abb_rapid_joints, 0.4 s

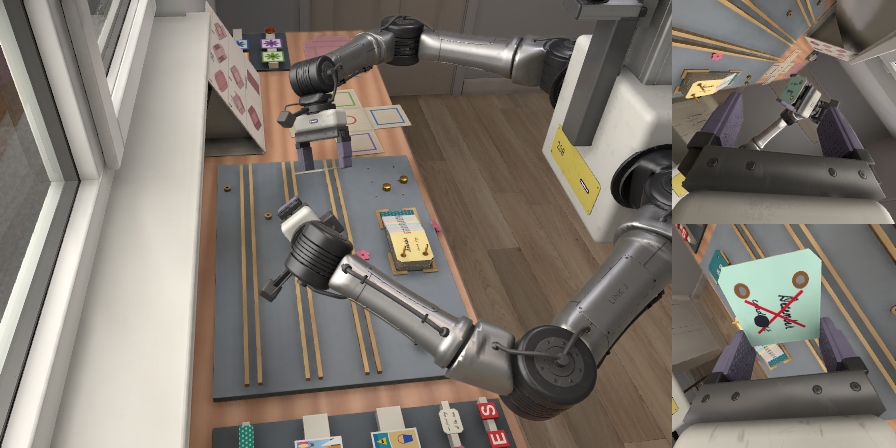R joints 85 34 -80 88 -67 72 -9, 562 -73 192, -12 58 -80, 85 -36 -39, 75. L joints 76 44 -66 83 126 -66 -112, 607 166 237, 4 -86 -50, 60 -38 70, 88. Torso joints 297. Base. Camera 638 891 894, -8 -74 -66, -100 8 3
T_ROB_R: MoveAbsJ [85.4,33.9,-80.4,88.5,-66.6,72.4,-9.3], vmax, fine, tool0;
T_ROB_R: g_MoveTo 75.1;
T_ROB_L: MoveAbsJ [75.8,44.3,-65.5,83.2,126.1,-65.8,-111.5], vmax, fine, tool0;
T_ROB_L: g_MoveTo 88.3;
Set_torso [297.1];
Set_base [0.0,0.0,0.0];

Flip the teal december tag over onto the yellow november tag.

T_ROB_R: MoveAbsJ [81.5,32.8,-72.6,84.5,-51.1,61.6,12.1], vmax, fine, tool0;
T_ROB_R: g_MoveTo 69.3;
T_ROB_L: MoveAbsJ [65.8,31.5,-48.3,77.8,134.9,-57.4,-142.8], vmax, fine, tool0;
Set_base [0.0,-0.1,0.0];
